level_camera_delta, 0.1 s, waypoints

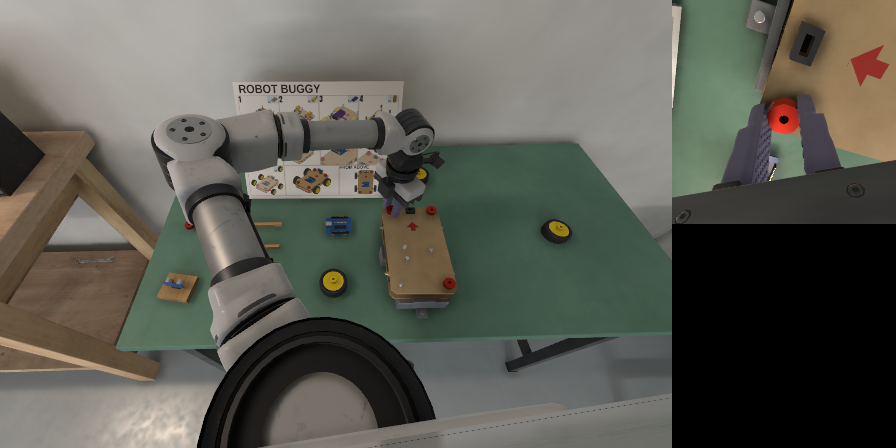R 136 553 443, -1 100 0, 54 1 -84, 21. Base. Head -7 54. Camera 634, 0 81 58, 100 0 0

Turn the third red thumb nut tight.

R500500500500500500510 B500500500 E501499
